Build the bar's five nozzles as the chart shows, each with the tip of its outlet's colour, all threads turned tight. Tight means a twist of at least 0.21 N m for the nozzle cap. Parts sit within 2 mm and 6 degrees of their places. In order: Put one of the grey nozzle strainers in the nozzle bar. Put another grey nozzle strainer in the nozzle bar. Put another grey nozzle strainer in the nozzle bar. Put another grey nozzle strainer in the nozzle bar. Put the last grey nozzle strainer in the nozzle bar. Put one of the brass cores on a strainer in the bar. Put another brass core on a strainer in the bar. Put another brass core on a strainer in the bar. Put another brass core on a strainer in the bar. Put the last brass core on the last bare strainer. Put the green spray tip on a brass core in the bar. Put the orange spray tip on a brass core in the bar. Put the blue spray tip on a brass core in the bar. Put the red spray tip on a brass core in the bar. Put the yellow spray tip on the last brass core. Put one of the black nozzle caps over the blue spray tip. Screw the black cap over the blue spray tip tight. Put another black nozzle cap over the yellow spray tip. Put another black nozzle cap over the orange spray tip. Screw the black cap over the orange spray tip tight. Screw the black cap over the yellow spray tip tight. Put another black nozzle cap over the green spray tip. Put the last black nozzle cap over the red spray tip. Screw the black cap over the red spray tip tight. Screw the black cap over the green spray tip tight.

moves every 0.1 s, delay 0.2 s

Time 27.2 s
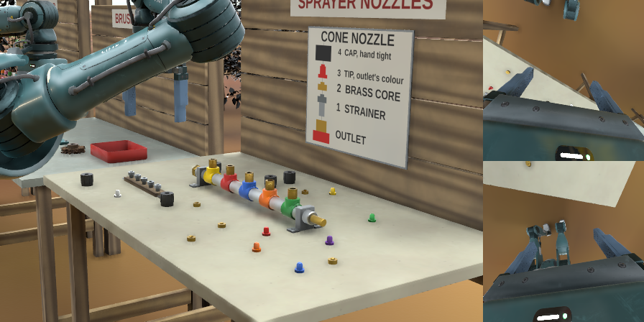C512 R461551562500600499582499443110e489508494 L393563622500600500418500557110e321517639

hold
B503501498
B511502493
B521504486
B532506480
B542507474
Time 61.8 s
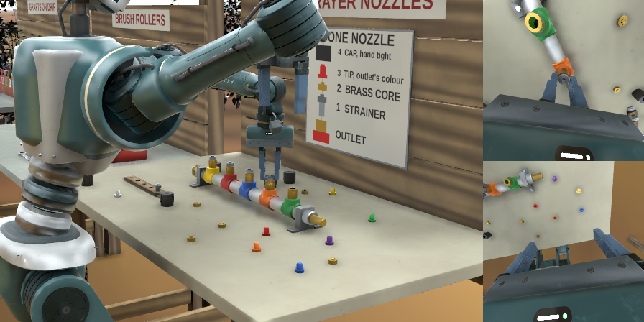C512 R518551594500600499555499416110e519508520 L515606672500600500401500510027e448538704

L497485502
L483487511
L467494520
L458500526e462493529
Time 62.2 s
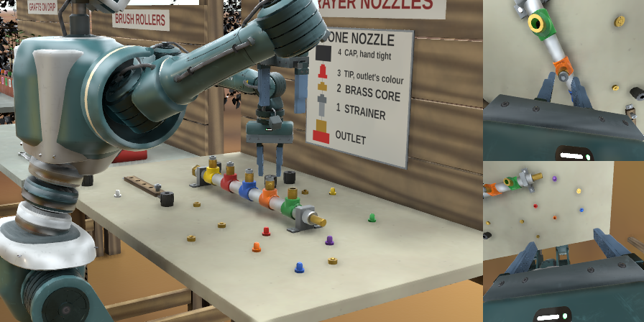C512 R518551594500600499555499416110e519508520 L514602673500600500401500510032e447536704

L455503528
L453505528
L453505528
L453505529501500501500
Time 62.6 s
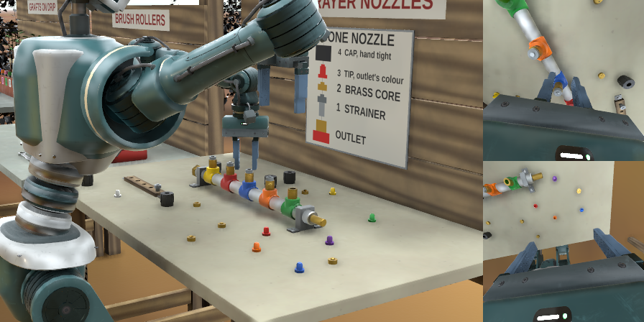C512 R518551594500600499555500416110e519508520 L497602682501600500400501510032e431534716

L454505529
L453505528
L453505528
L453505528
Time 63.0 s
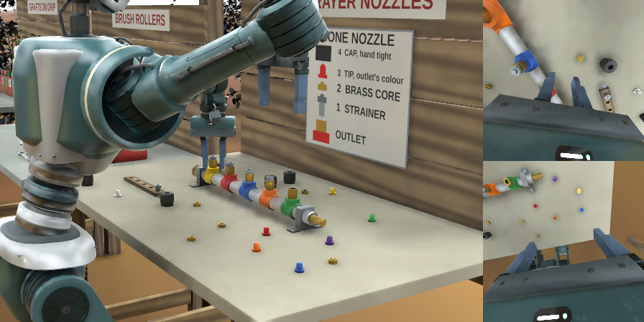C512 R518551594500600499555500416110e519508520 L476604694500600500401500510032e409535724

L453505528e446503498
L454506528e445504495
L457508526
L466516520
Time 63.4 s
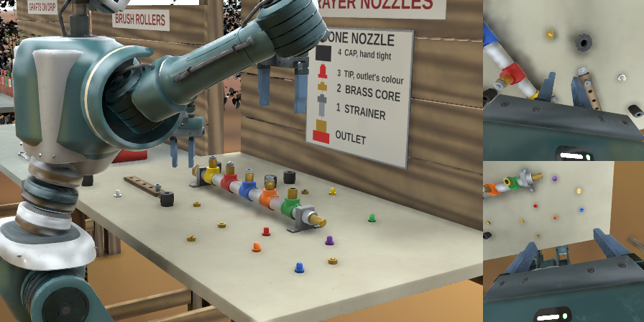C512 R518552594500600499555500416110e519508520 L455606705500600500401500510032e385537725

L479522513
L490520507
L497515502
L500508500
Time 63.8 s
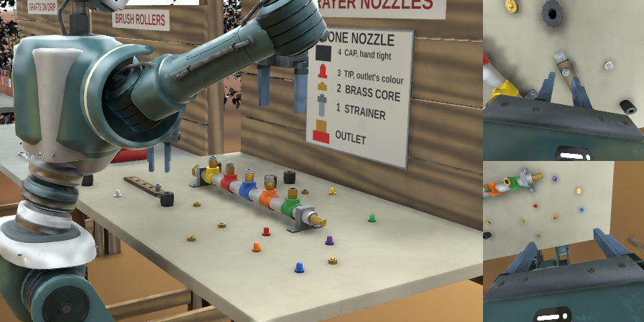C512 R518551594500600499555499416110e519508520 L441612713500600499401500510032e368540721

hold
hold
hold
L500504500
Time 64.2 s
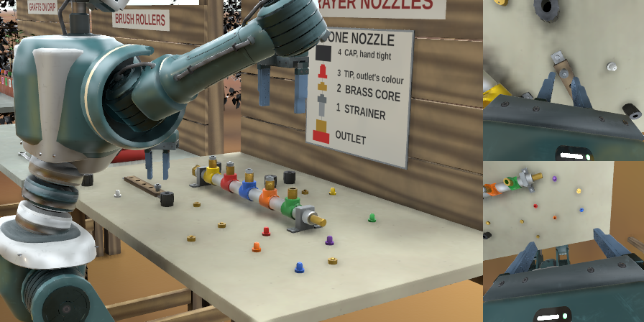C512 R518551594500600499555499416110e519508520 L440616714500600500401500510032e368541721

L499509499
L499512499
L500511500
L500508500
L501505500
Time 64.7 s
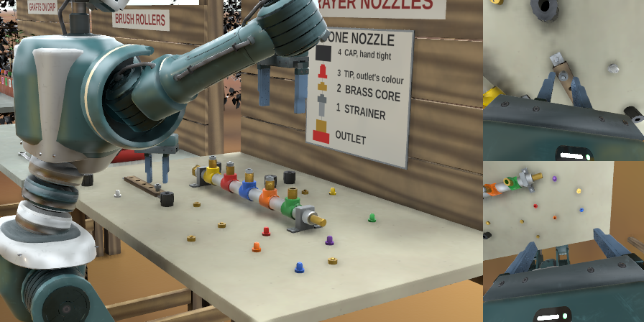C512 R518551594500600499555499416110e519508520 L440619713500600500400500510032e369542721

L500502500501499500500
hold
L500500500500500500500
hold
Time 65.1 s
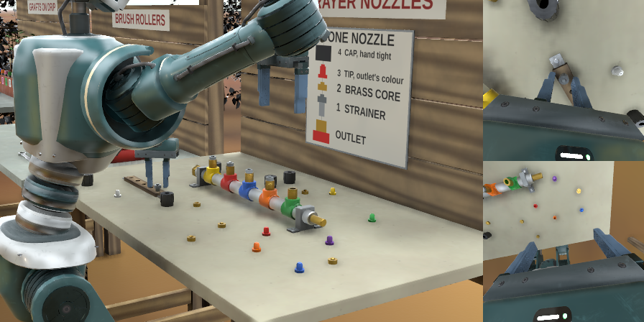C512 R518551594500600499555499416110e519508520 L440622713500600500400500510032e370542722

hold
L500500500500500500468
hold
hold
hold
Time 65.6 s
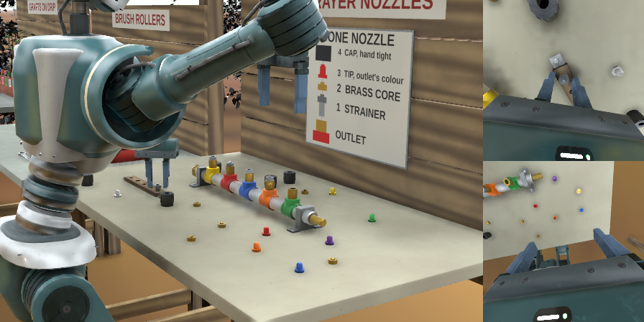C512 R518551594500600499555499416110e519508520 L440622713500600500400500510028e370542722

hold
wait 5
L500498500
L499491500
L500482500
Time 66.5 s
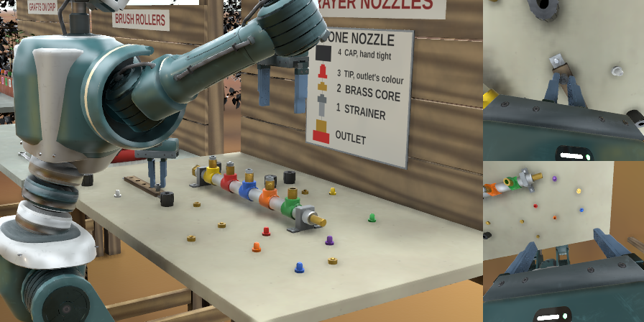C512 R518551594500600499555499416110e519508520 L440622713500600500400500510017e370542722

L505471496
L512463491
L525470482e526490506
L538482472e545488510
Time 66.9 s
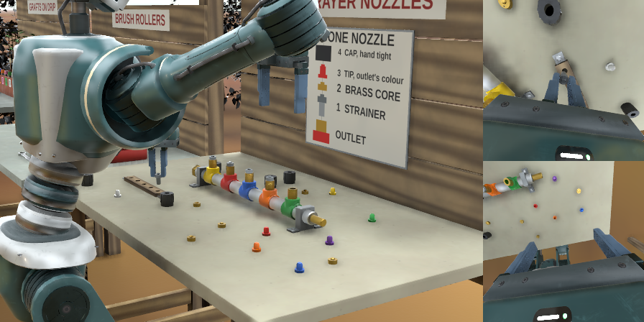C512 R518551594500600499555499416110e519508520 L441612712500600500400500510017e369541721

L544490468e556488508
L545492467
L545493467
L545493466499500499500
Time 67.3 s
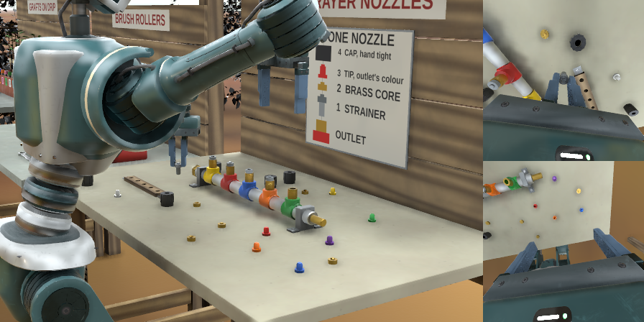C512 R518552594500600499555499416110e519508520 L457605701499600501400499510017e385536725

L545493467
L544493467
L544493467
L544493467
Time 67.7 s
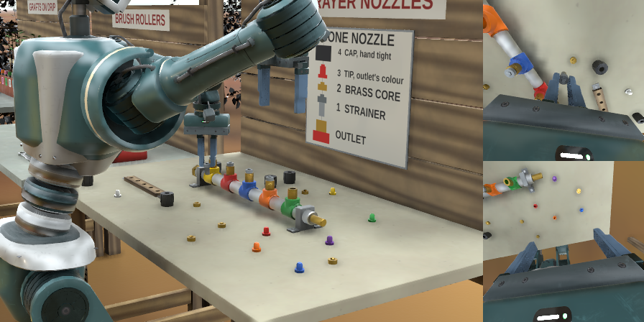C512 R518551594500600499555499416110e519508520 L477601688500600500400500509017e410534723

L544493468e546495476
L544493468e545496472
L545492467e542497469
L544493467e541500465
